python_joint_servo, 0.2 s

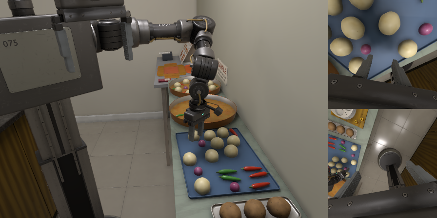R joints 149 -15 -131 79 -35 65 -163, 481 64 487, 0 0 -100, 0 -100 0, 110. L joints 87 74 -115 120 -65 -12 142, 343 451 79, -3 -4 -100, 15 -99 4, 46. Torso joints 923. Base. Camera 909 -89 578, -74 51 -43, 59 80 -6
right.servo_j([2.595, -0.269, -2.289, 1.379, -0.613, 1.133, -2.852])
right.gripper.move(0.110)
left.servo_j([1.513, 1.283, -2.011, 2.091, -1.128, -0.203, 2.477])
left.gripper.move(0.046)
torso.move(0.923)
base.move(0.000, 0.000, 0.000)

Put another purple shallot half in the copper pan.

right.servo_j([2.595, -0.268, -2.289, 1.381, -0.613, 1.133, -2.851])
left.servo_j([1.515, 1.067, -2.001, 2.012, -1.137, -0.206, 2.573])
